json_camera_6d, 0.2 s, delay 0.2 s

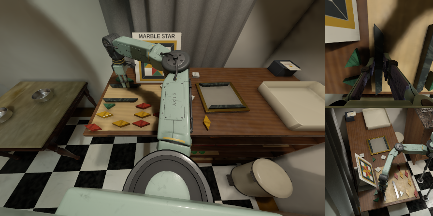R -236 -162 712, 0 61 79, 0 79 -61, 21. Base. Camera 1302, 0 -61 -79
{"arm": {"position": [-0.236, -0.162, 0.712], "rotation": [1.000, 0.001, -0.005, -0.003, 0.792, -0.611], "gripper": 0.021}, "base": [0.000, 0.000, 0.000]}

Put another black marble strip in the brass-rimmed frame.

{"arm": {"position": [-0.237, -0.178, 0.693], "rotation": [1.000, 0.001, -0.003, -0.003, 0.792, -0.610], "gripper": 0.000}, "base": [0.000, 0.000, 0.000]}
